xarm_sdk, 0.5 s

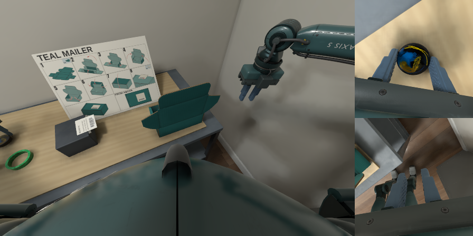R 474 -260 167, 1 1 -100, 1 -100 -1, 26. L 369 721 32, 6 17 -98, 95 -32 0, 53. Base. Head 0 52. Camera 105 0 510, 62 0 -79, 0 -100 0
right.set_servo_cartesian([473.7, -260.1, 167.3, -179.5, -0.7, 0.3])
right.set_gripper_position(199)
left.set_servo_cartesian([368.6, 721.4, 32.1, 179.8, -10.2, 71.1])
left.set_gripper_position(412)
base.move(0.0, 0.0, 0.0)
head.move(0.0, 51.9)

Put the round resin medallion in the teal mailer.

right.set_servo_cartesian([473.5, -260.3, 167.4, -179.5, -0.8, 0.3])
left.set_servo_cartesian([374.1, 654.0, 110.1, 180.4, -9.4, 67.7])
left.set_gripper_position(335)
base.move(0.1, -0.1, 0.0)
